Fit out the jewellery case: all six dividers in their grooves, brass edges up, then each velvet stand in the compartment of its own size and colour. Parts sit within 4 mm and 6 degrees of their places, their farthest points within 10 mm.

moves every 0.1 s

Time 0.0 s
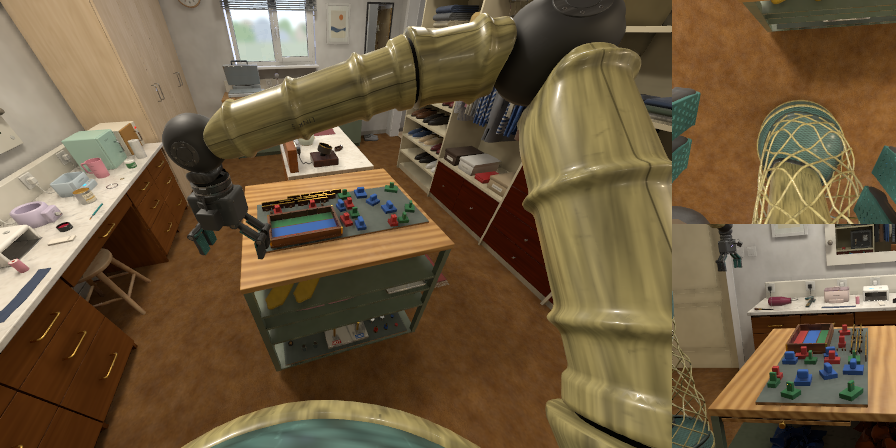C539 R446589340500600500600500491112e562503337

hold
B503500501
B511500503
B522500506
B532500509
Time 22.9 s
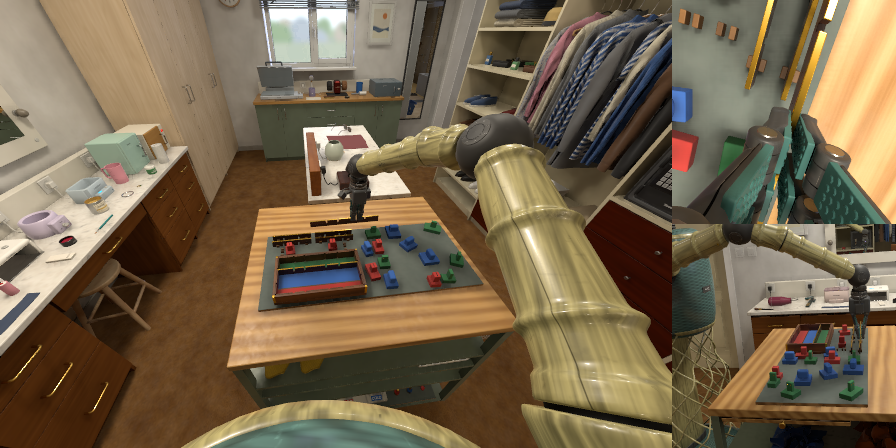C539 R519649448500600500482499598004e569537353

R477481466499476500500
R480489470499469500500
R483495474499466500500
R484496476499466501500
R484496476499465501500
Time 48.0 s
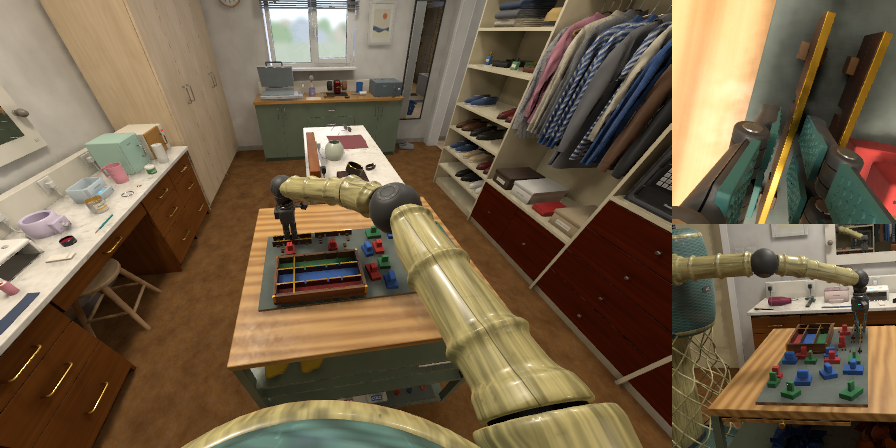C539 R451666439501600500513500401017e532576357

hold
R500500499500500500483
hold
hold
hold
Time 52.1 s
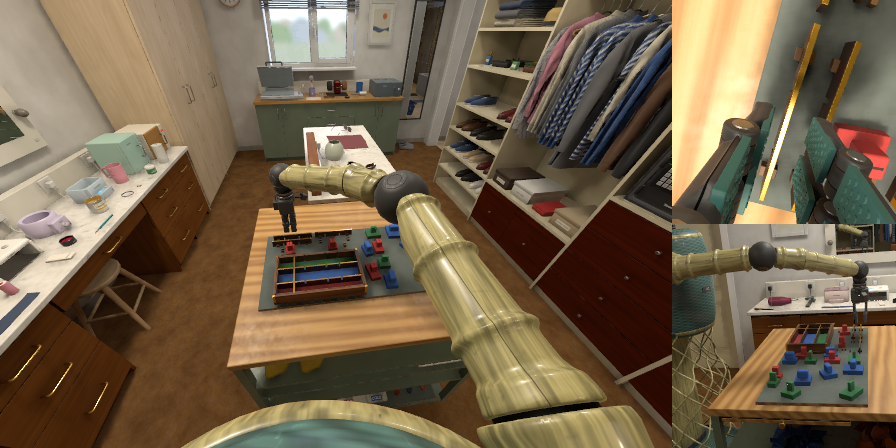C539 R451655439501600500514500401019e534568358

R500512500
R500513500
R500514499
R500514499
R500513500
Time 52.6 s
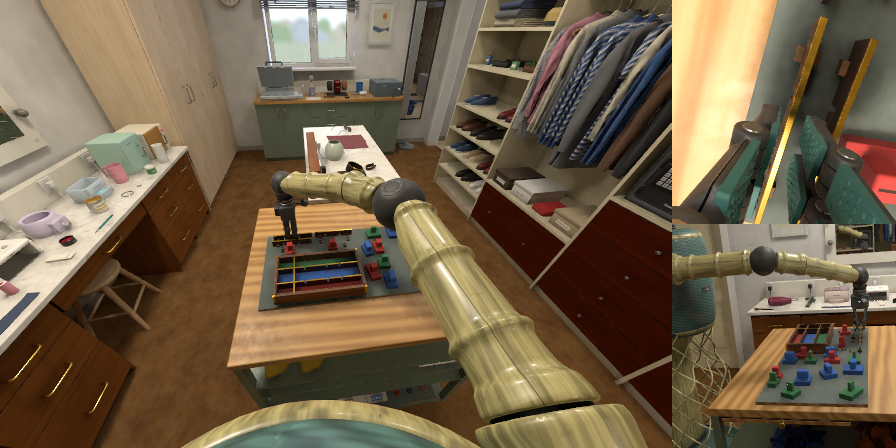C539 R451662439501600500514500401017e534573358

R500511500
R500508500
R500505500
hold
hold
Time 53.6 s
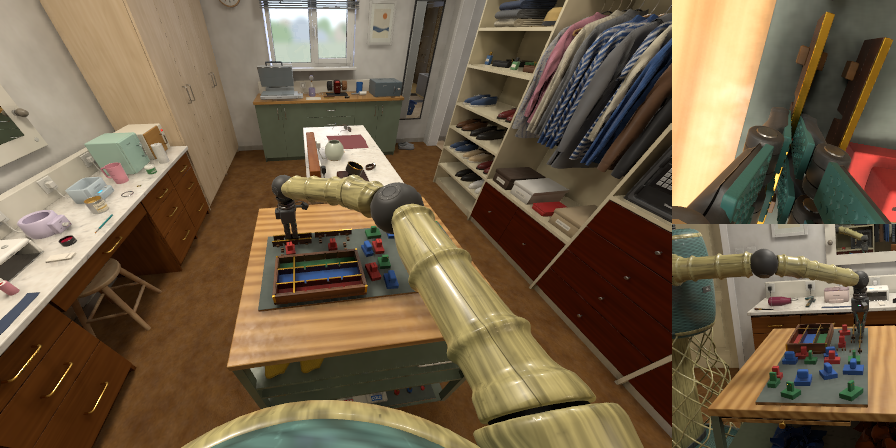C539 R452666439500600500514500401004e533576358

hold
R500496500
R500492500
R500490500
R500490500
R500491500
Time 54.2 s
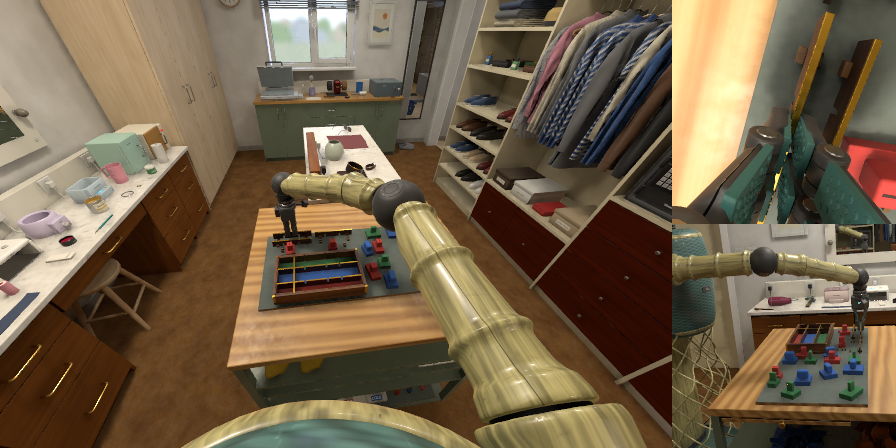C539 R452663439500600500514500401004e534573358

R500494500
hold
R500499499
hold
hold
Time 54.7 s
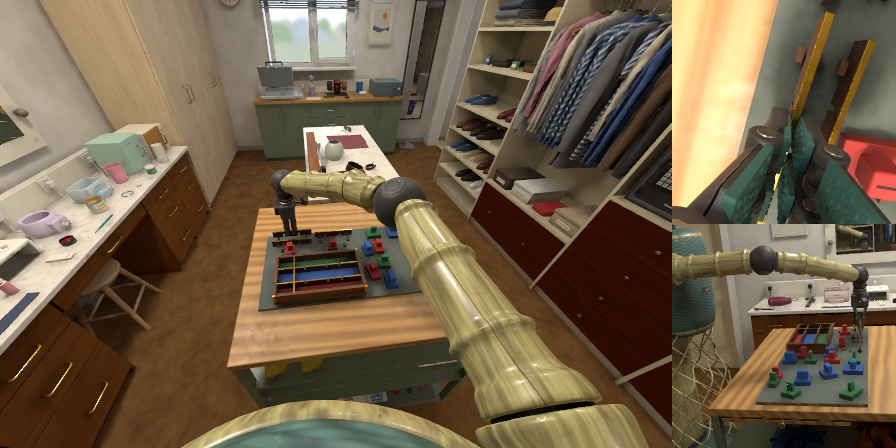C539 R452661439500600500514500401004e534572358

R500492500
R501482499
R505470493
R511464484500497499500e524466500
R520467475500489499500e537461499
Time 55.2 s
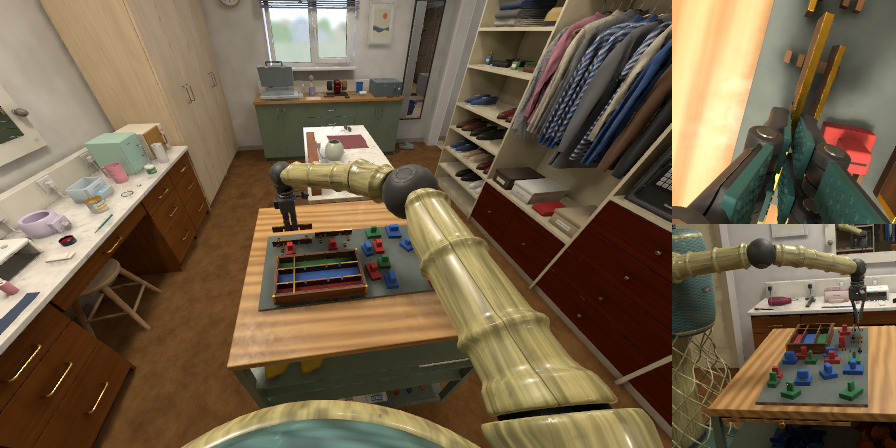C539 R454650436501600501515501401004e540563358

R525475468499480500500
R526484466499473500500
R524490468499469499500
R522494469499467499500
R522496469499467499500
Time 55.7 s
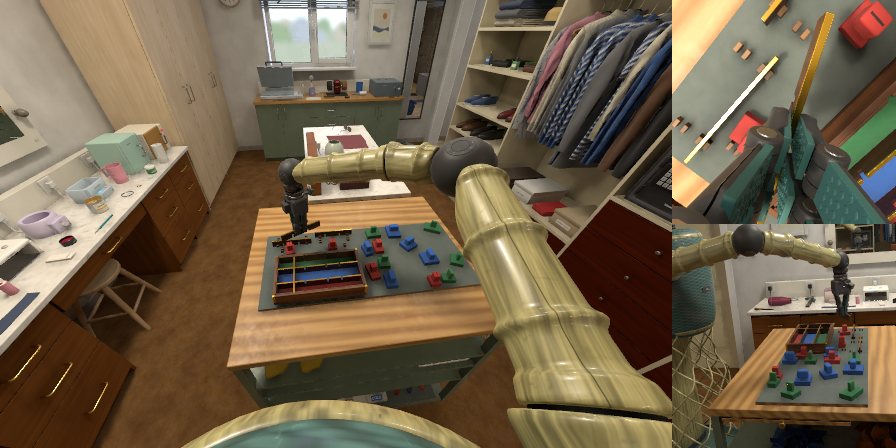C539 R466642419501600502560501420004e563550357

R524499469500467499500
R524500469500467499500
R523503469500467499500
R522505469500467499500
R522507469500468500500
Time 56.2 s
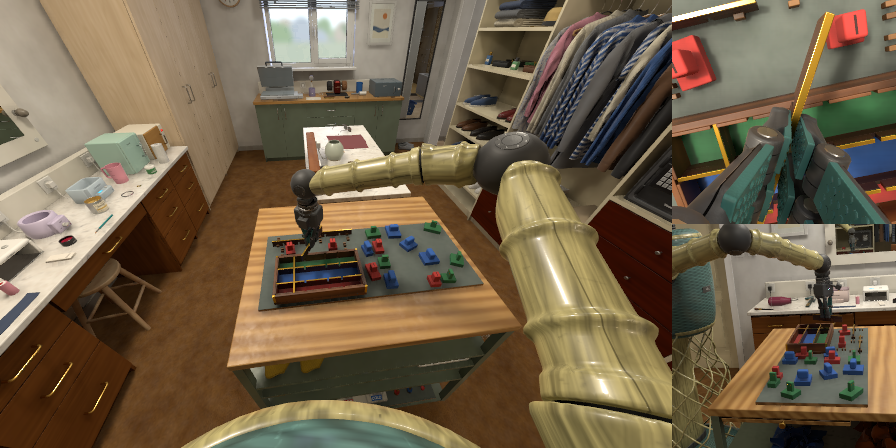C539 R478642404501600504593501464004e582547354

R523508469500468500500
R524511468500472500500
R523514469500479500500
R516516478500488500500
R508515489
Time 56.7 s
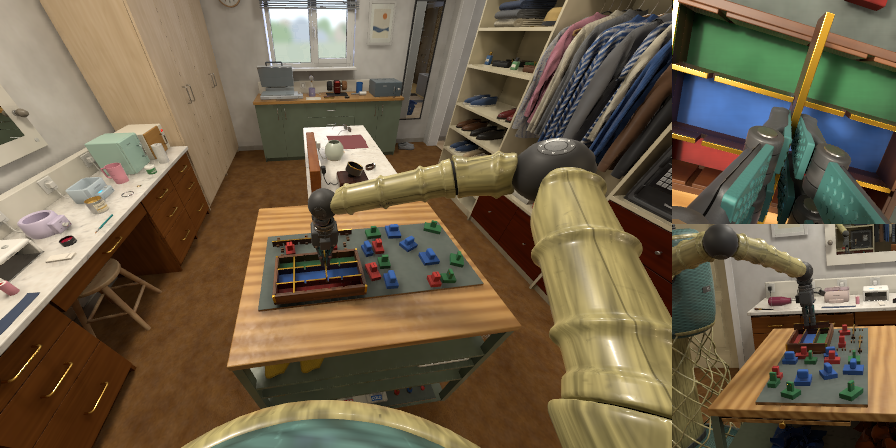C539 R490649387498600506599501513004e597549350

R502509496500499499500
R500503499
hold
hold
R500501501
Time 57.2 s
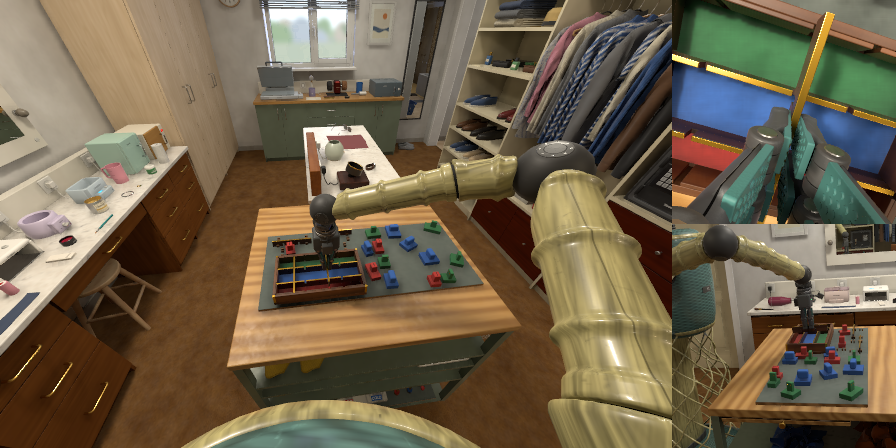C539 R491651387499600506599500514004e598550350

R500503501501501500500
R500504501
R500503500
R500504500
R500505500
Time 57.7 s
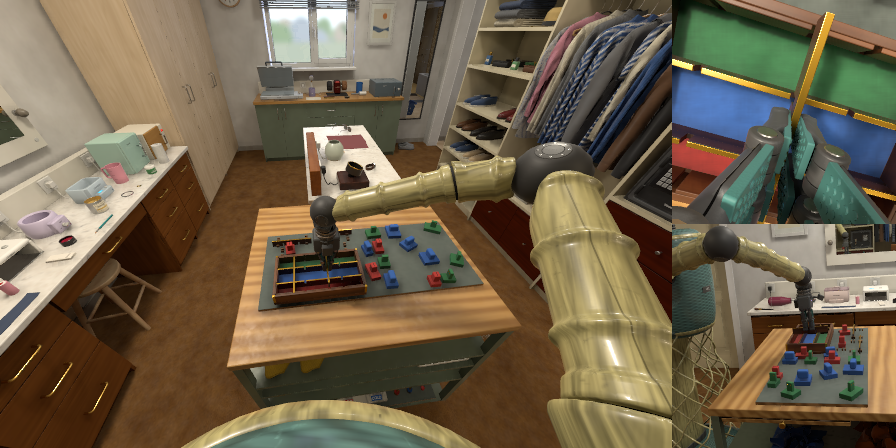C539 R491653387499600507599500513004e597550350

R500505499
R500504498
R500503497
R500503498499500500500
R500503500496500500500
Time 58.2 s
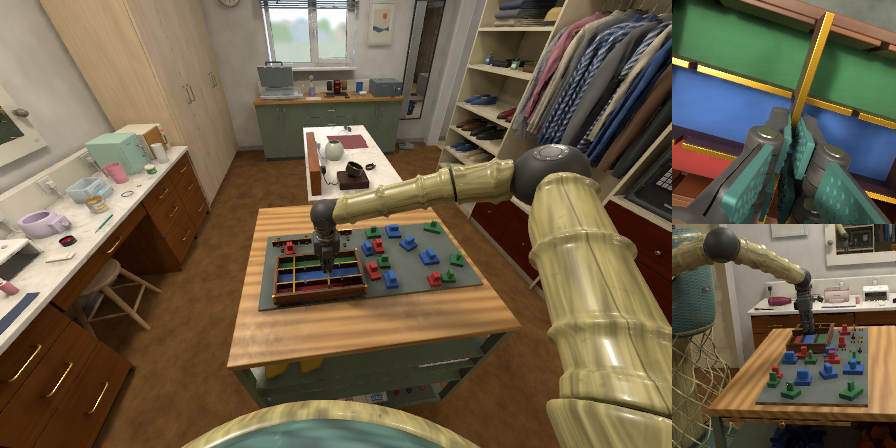C539 R491655386499600506599500513004e597552350

R500504500495500499500
R499504500
R499504501499500500500
R500502501499500500500
hold
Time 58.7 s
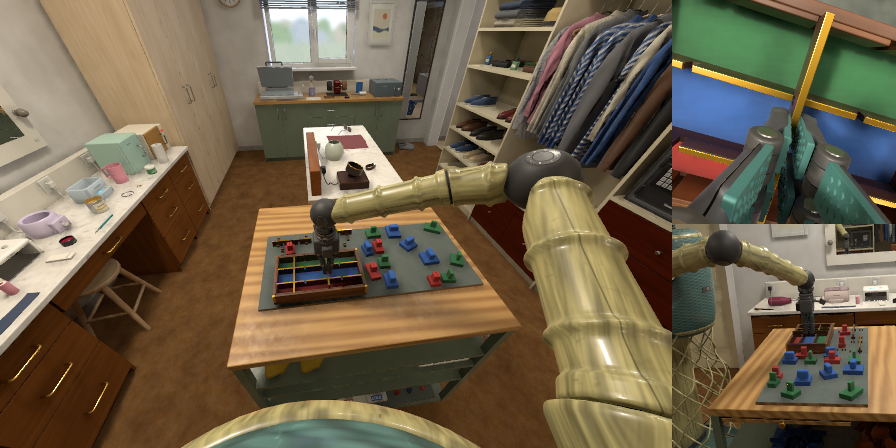C539 R491657387500600501599500513004e596554351

hold
hold
R500504500
R500509500
R500512500
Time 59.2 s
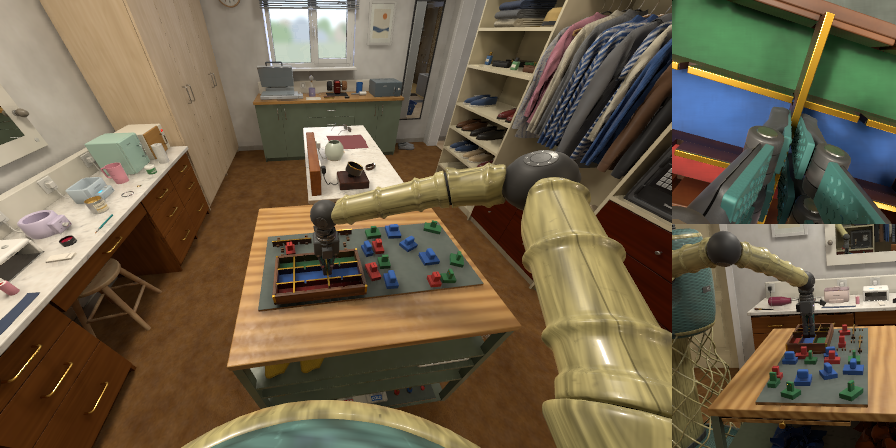C539 R491659387500600501599500513004e596555352

R500512500
R500510500
R499508500
R499504500
hold
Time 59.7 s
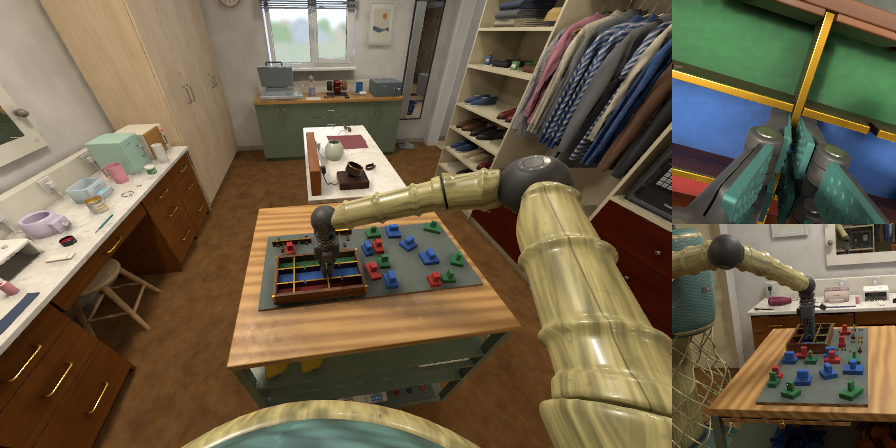C539 R491663387500600501599500513004e595557352

hold
R500502500500500500510
hold
hold
hold
R499494499
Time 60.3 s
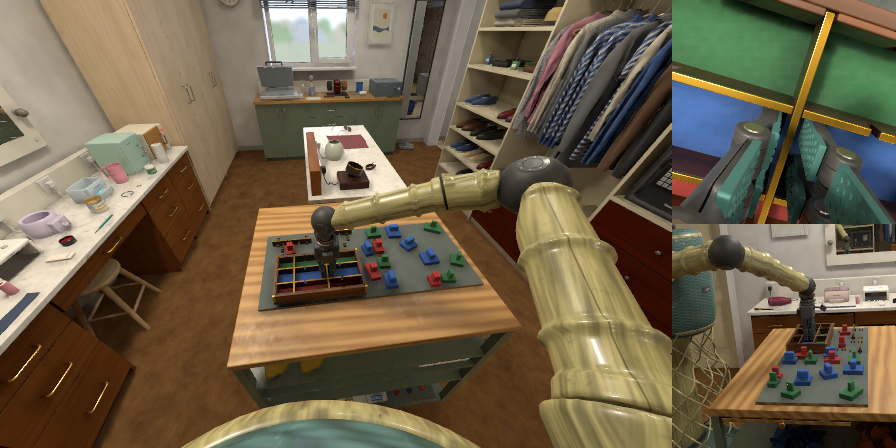C539 R492664387500600500599500513016e595558352

R499485499
R500477501
R500470504
R501468513500504500500
R502469528500511500500
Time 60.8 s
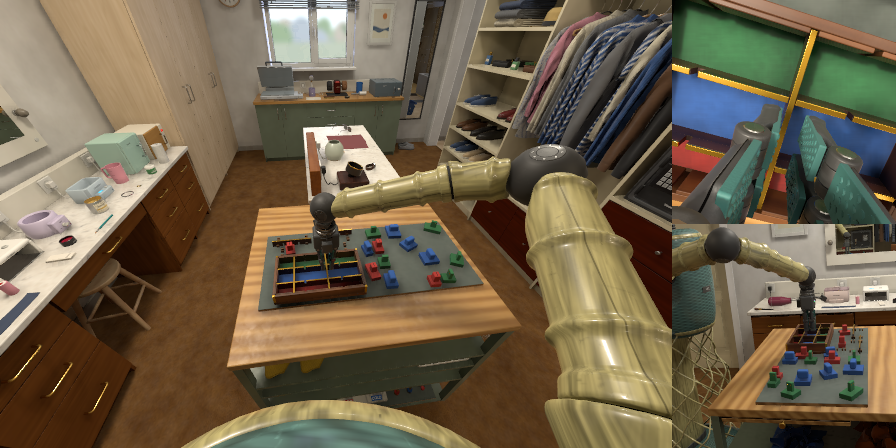C539 R491651390500600501599500511016e596551351

R503475538500520500512
R503484539500528500500
R502491536500532500500
R502495534500534500500
R502497534500534500500
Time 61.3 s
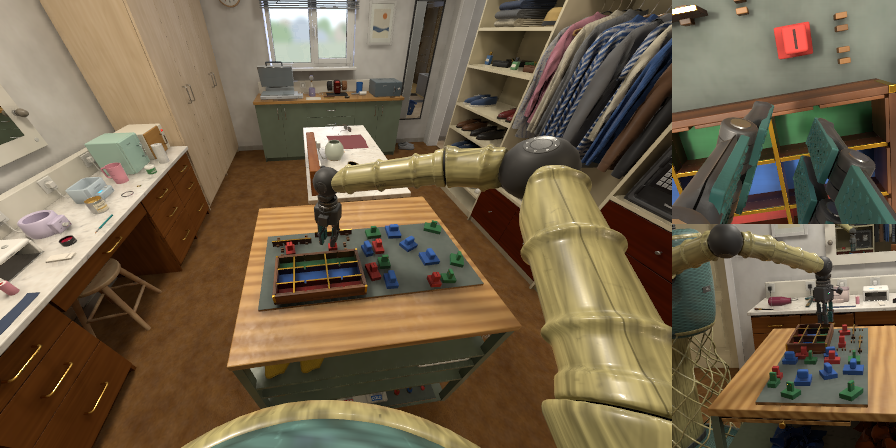C539 R493643407500600500595500468028e591548352

R502499535501534500500
R502501536501534500500
R502503535501533500500
R502505534501533500500
R503507534501534500500
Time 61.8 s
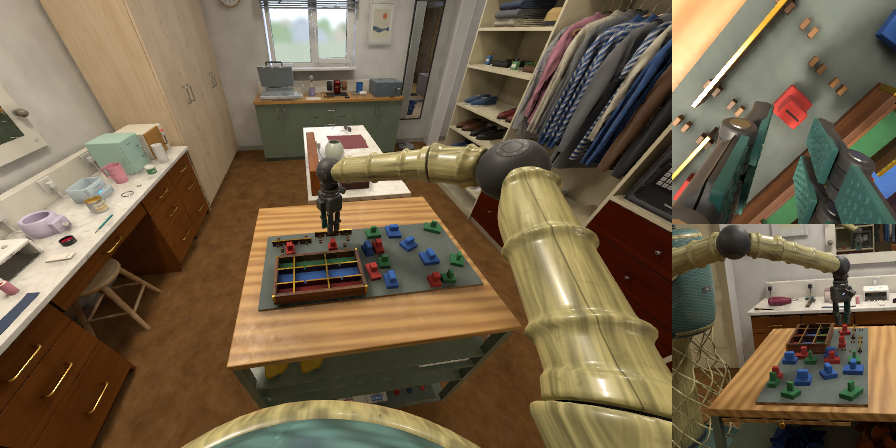C539 R494643426500600500557500418028e582551354

R502511536501531500500
R502517537501526500500
R502521530501517499500
R501521518501508499500
R500514507501502500500
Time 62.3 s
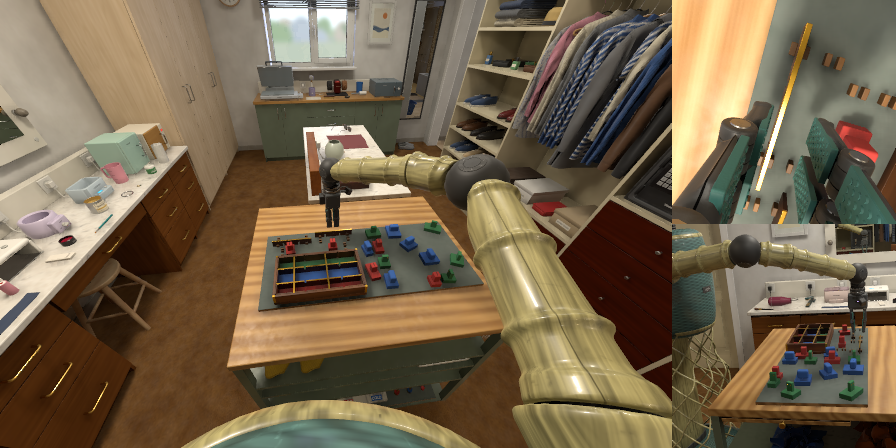C539 R495653444501600500513500401028e570560358

R500506501
R500501500
hold
hold
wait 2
R499499499
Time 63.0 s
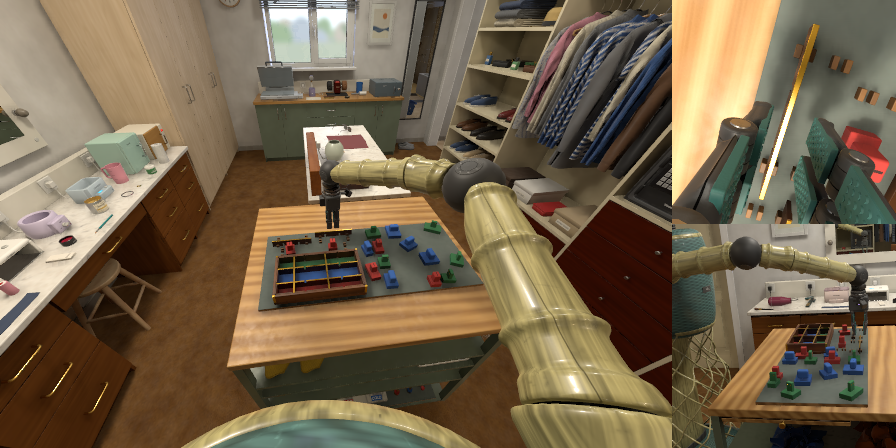C539 R495654445500600501513501401028e570561358

hold
hold
hold
R500504500500500500489
R500508500
R500511500499500500500
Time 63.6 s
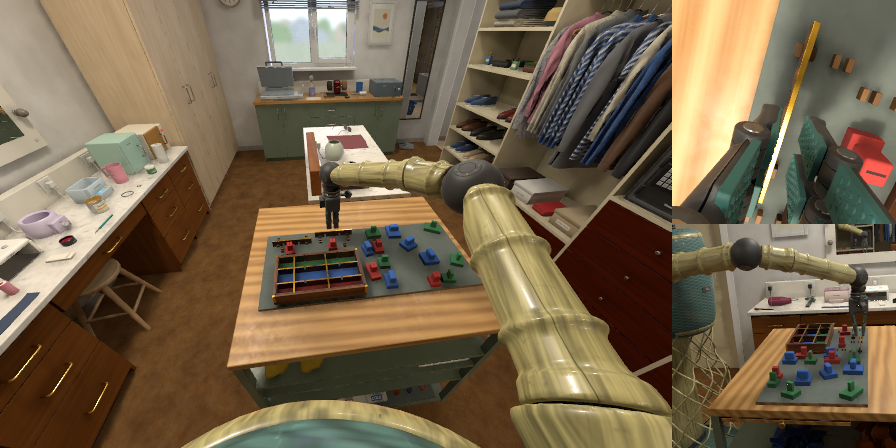C539 R495656445500600501513501401017e570562358

R500513500
R500515500
R500515500
R500513500
R500511500
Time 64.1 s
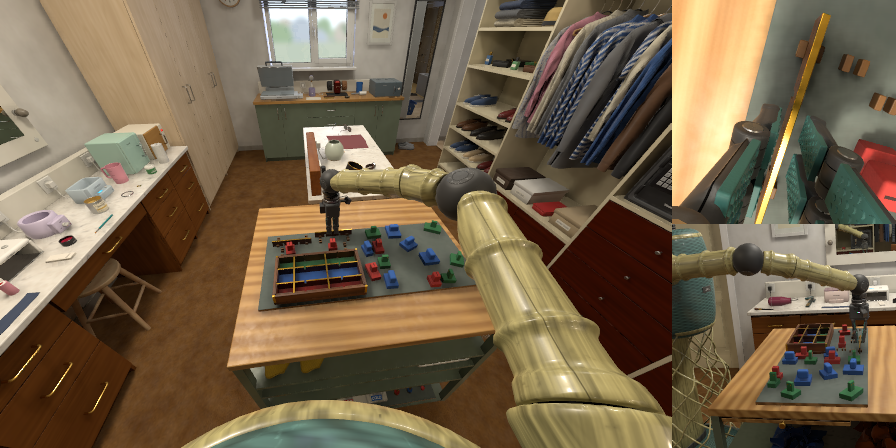C539 R495664445500600500513500401017e568567359

R500508500
R500505499
hold
hold
R500500500500500500483
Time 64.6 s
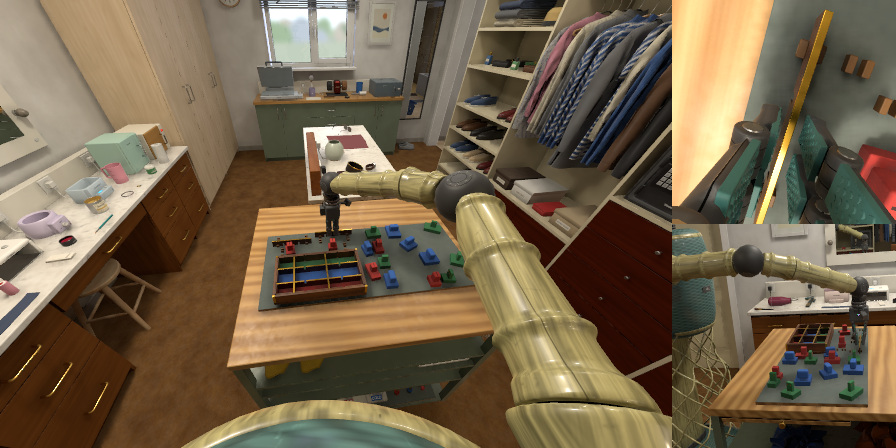C539 R495666445500600500513500401017e568569359

hold
hold
hold
hold
hold
R500490500
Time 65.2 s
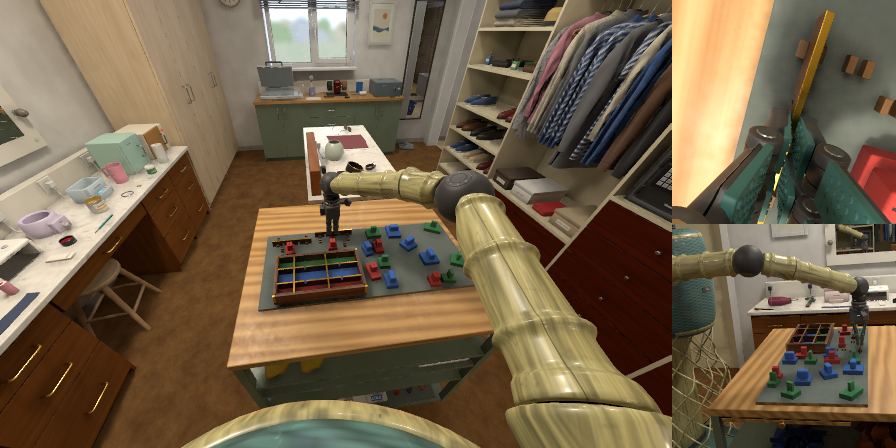C539 R495666445500600500513500401004e568569359

R500480500
R499469497
R497463492500499500500
R492461480500495499500
R487465467500489499500
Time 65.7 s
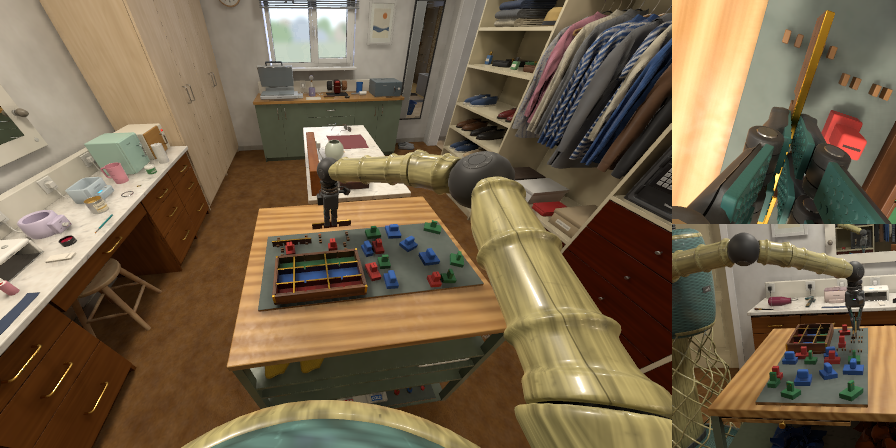C539 R493648439501600501519501402004e572558357

R485474461500479499500
R485484461499470500500e512480494
R485492462499466499500e508487496
R485495463499466499500
R485497462500465499500
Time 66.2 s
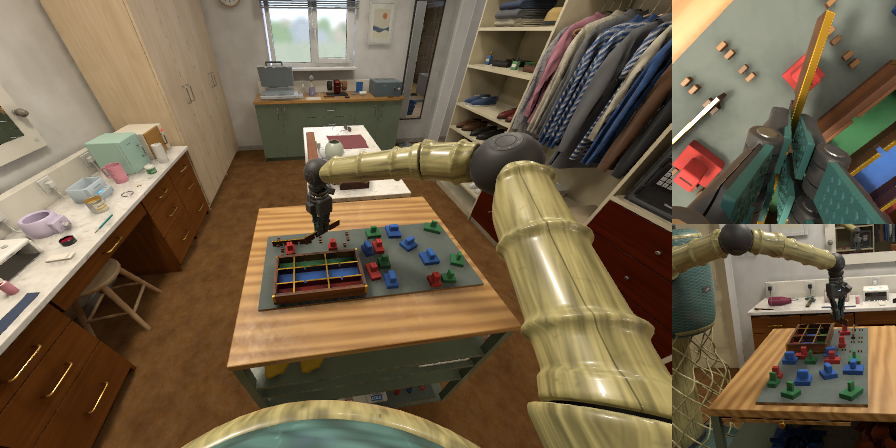C539 R485641418502600502568500427004e579547354

R485499462500465500500
R485502462500465500500
R486504463500466499500
R486506463500466499500
R485508462501466500500
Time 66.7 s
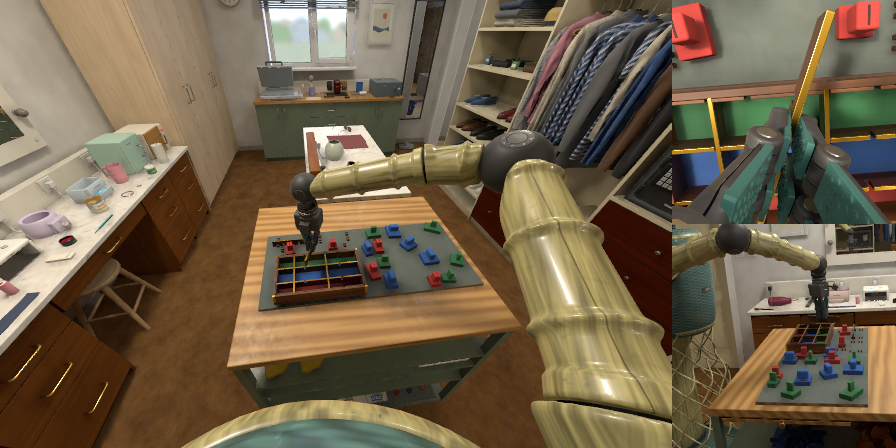C539 R477643398501600505599500483004e582546353

R484512461501470500500
R485514462501476500500
R489516472501486500500
R494515485500495500500
R498510494
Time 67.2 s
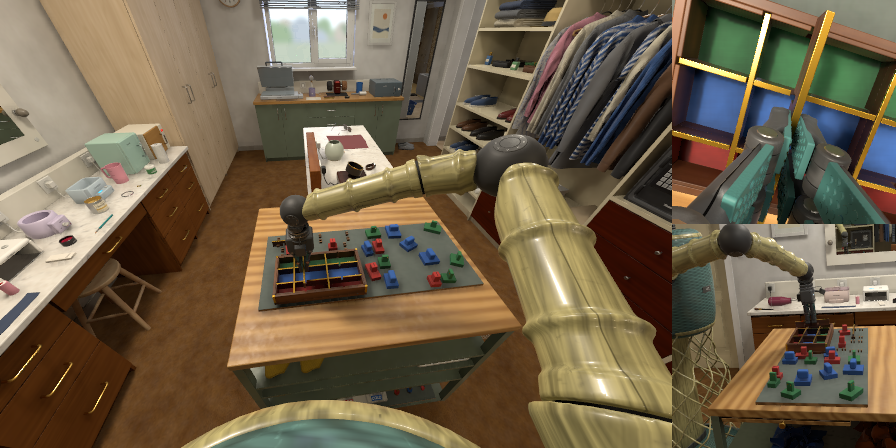C539 R472651384500600506599500513004e580548354

R500504499500500500500
hold
hold
R500501501
R501502502
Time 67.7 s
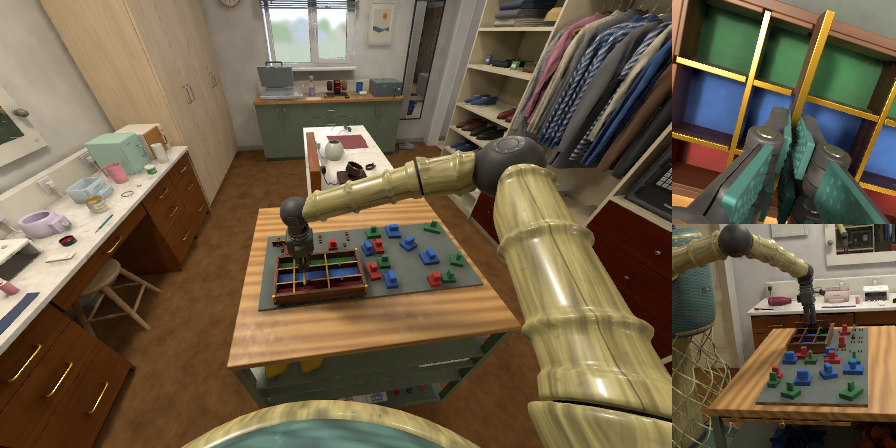C539 R472652384500600507599500513004e580549354

R501503501
R500503500
R500504500
R500505500
R500505499
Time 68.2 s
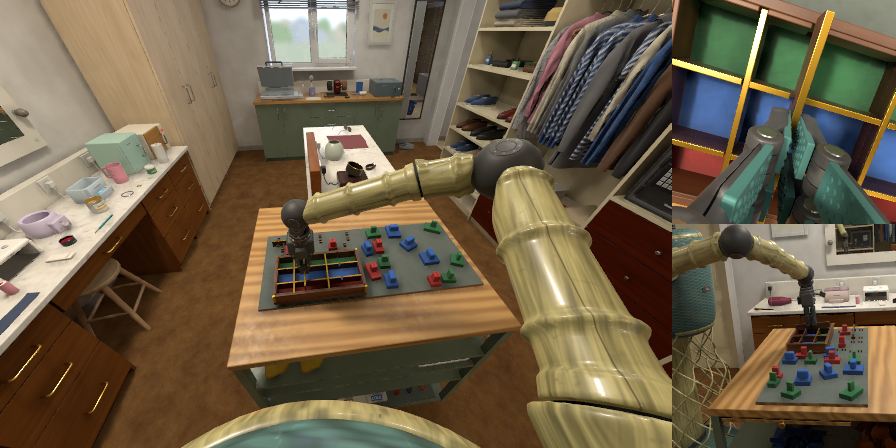C539 R472654384500600507599499513004e580550355

R500503497
R499502497
R499502498499500500500
R500504500497500500500
R500505501495500500500
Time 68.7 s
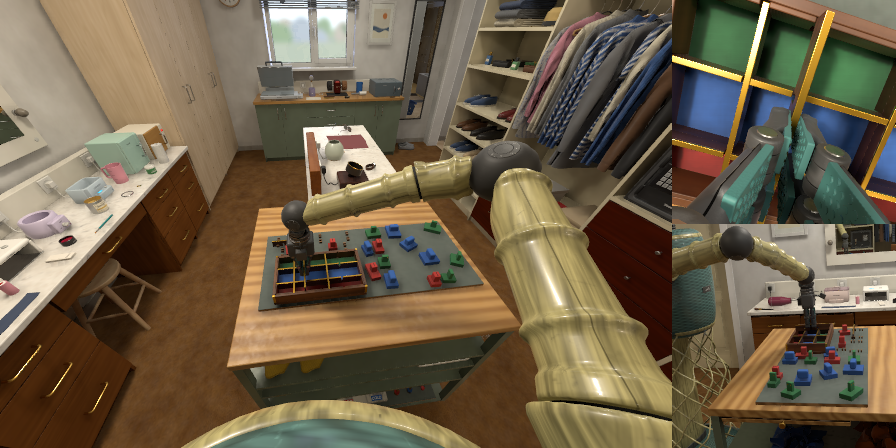C539 R472655384500600504599500513004e580552355

R500505501
R500503501498500499500
hold
R499500500500500500500
hold
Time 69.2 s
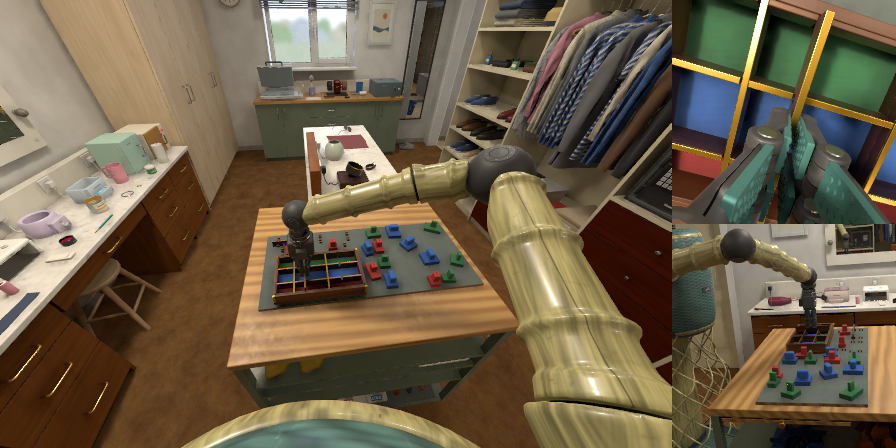C539 R472657384500600501599500513004e579554356

hold
R500504500
R500509500
R500512500
R499512500
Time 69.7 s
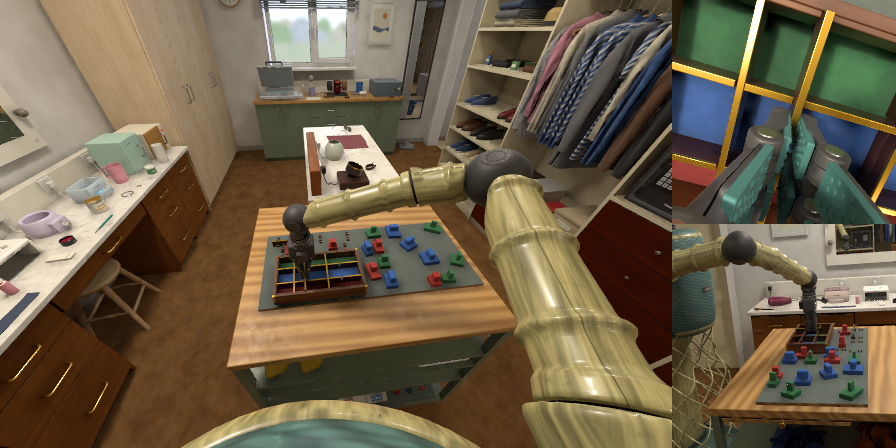C539 R472661384500600501599500513004e578556356

R499510500
R500508500
hold
hold
R500501500500500500510
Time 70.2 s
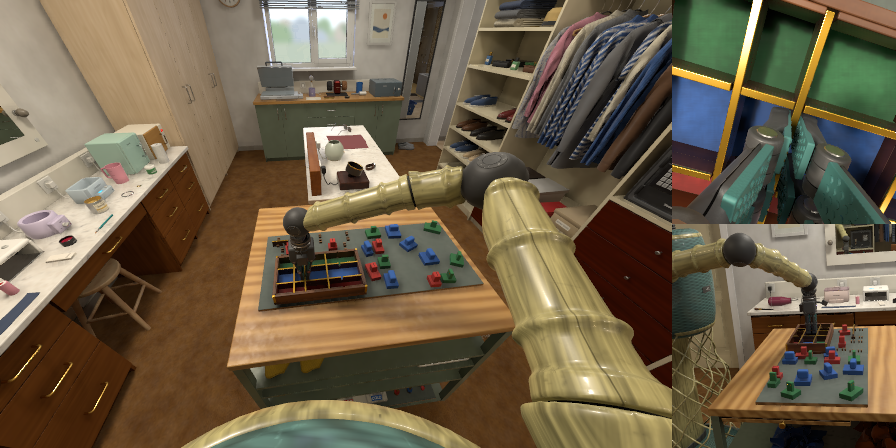C539 R472663384500600501599500513004e578558356

hold
hold
hold
hold
R499492500
R499482501
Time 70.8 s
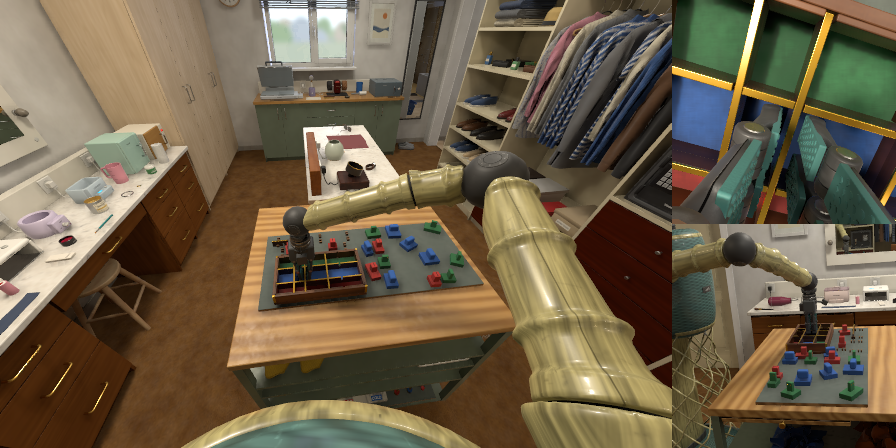C539 R472662384500600501599500513016e578557356

R498472504
R496467510500502500500
R491469521500510500500
R487476530500520500512
R486485531500527500500
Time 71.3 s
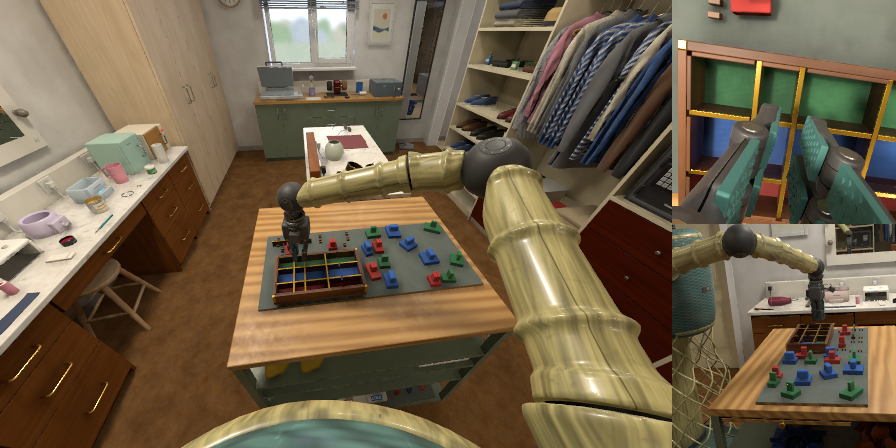C539 R467646394500600501600500493025e575550355

R488492528500531500500
R489495526500532500500
R489496527501533500500
R488499527501532500500
R488500526500532500500
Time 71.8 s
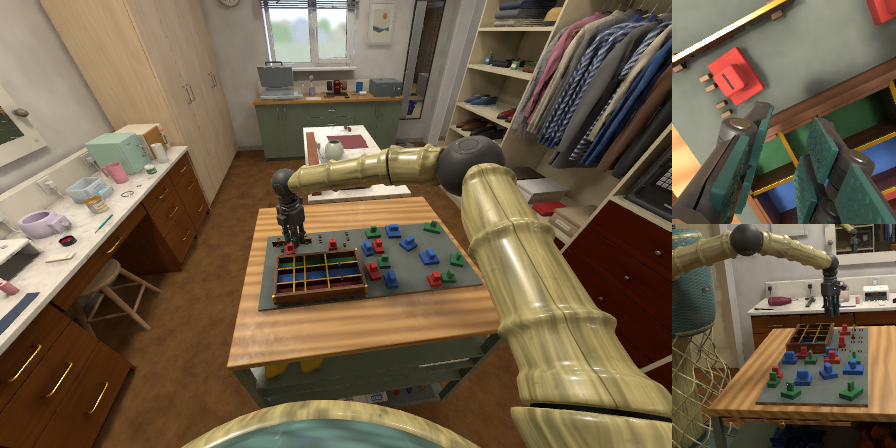C539 R462644407500600500582500442028e564550357

R489502526500532500500
R489504526501532500500
R489506526501532500500
R488507526501531500500
R488512527501528500500
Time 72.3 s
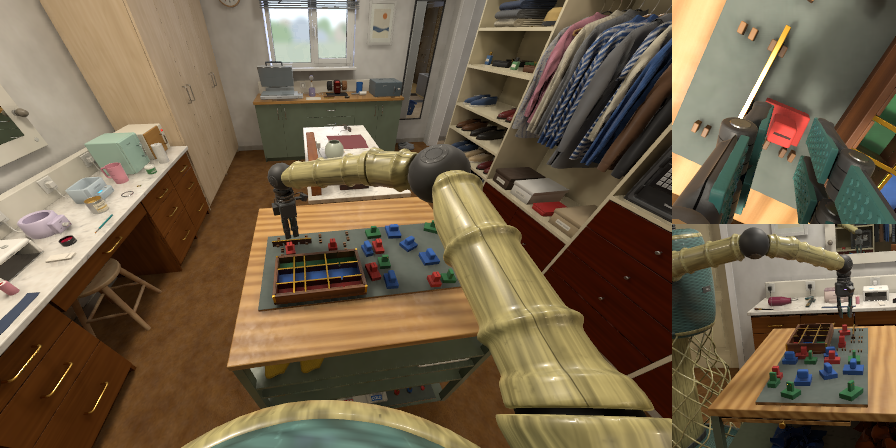C539 R456647422501600500535499406028e550554358

R488516527501523500500
R491518520501513500500
R495516511
R499509504501500500500
hold
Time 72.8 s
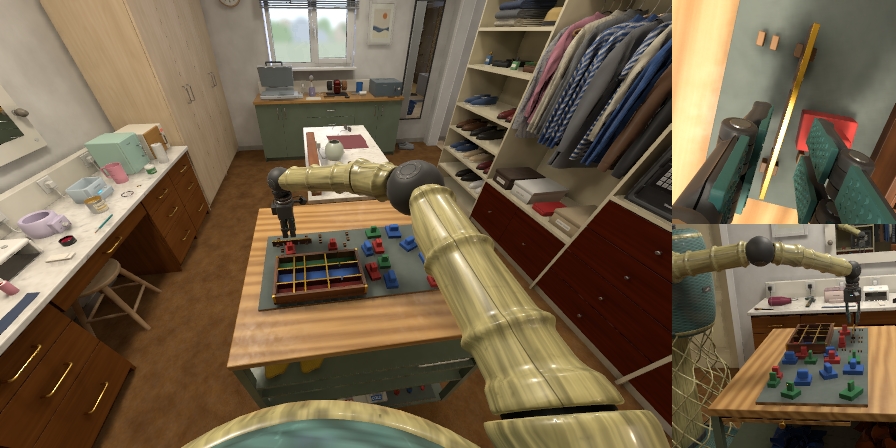C539 R452654431501600500513500401028e540563358

hold
R500500499
R500501499500500500489
R500504500
R500507500
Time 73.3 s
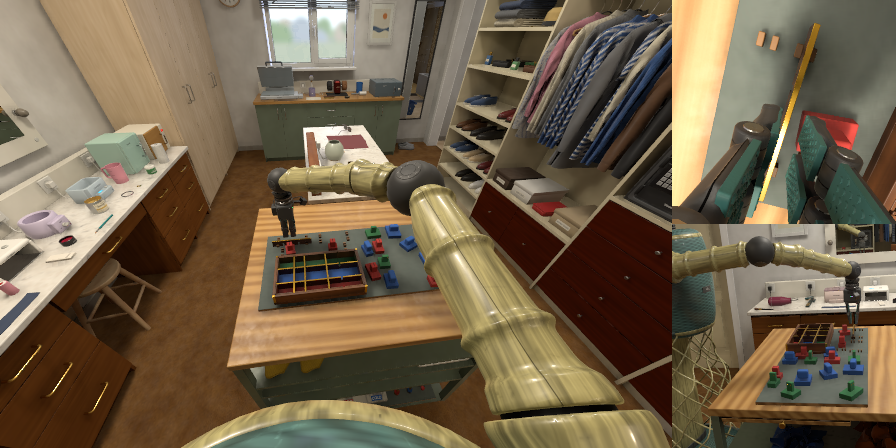C539 R452655431501600500513500401016e540563358

R500511499
R500512499
R500513499
R500513500
R500512500
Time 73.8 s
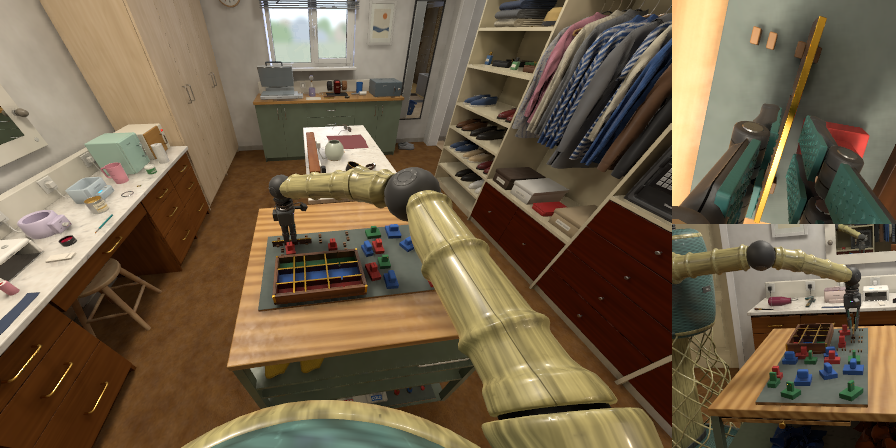C539 R452662430501600500513500401017e540567358

R500510500
R500507500
R500504500
hold
hold
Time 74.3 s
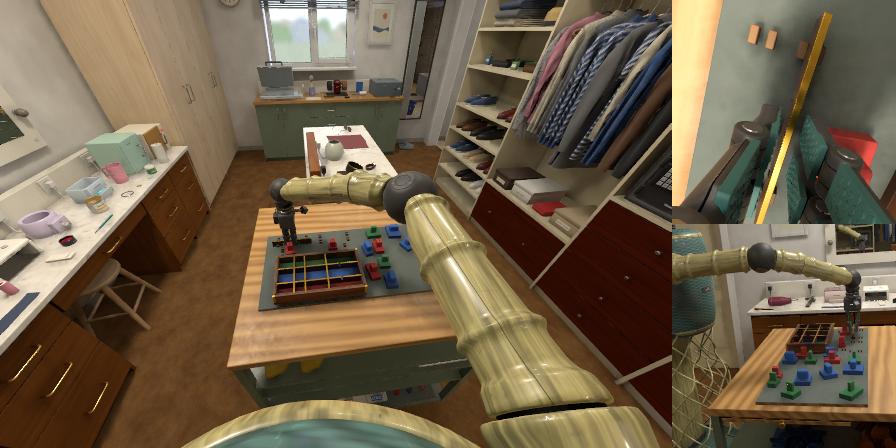C539 R452665430501600500513500401017e539569358

R500500500500500500483
hold
hold
hold
hold
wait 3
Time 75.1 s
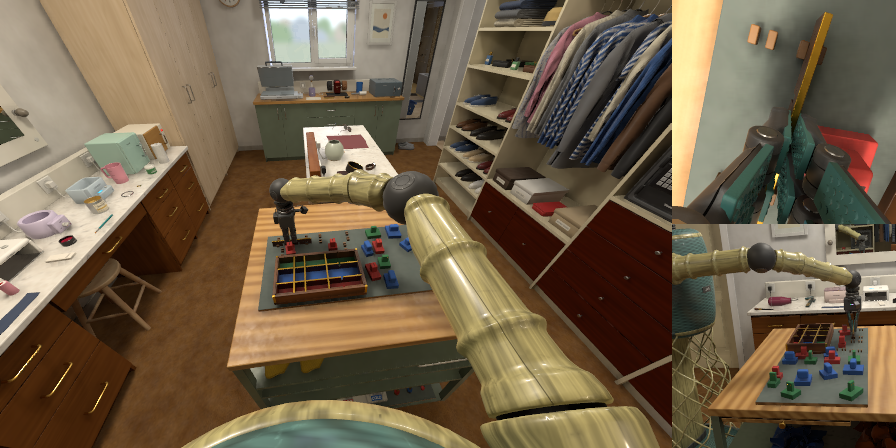C539 R452665430501600500513500401004e539569358

R500490500e501491499
R501480499e503484499
R503469497e507478499
R506464494500499500500
R517462487500495500500
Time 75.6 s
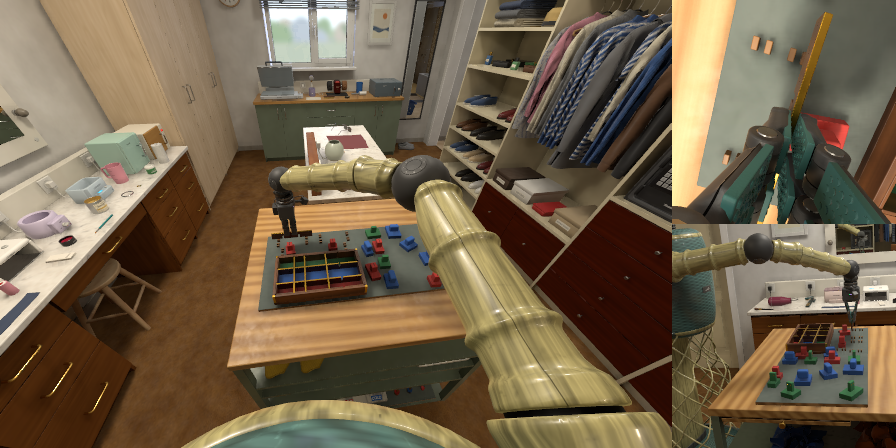C539 R453653429501600501514501401004e543560358

R527466477499489500500
R533474473499479499500
R533483472499470499500
R532491473499466499500
R532495474500465499500
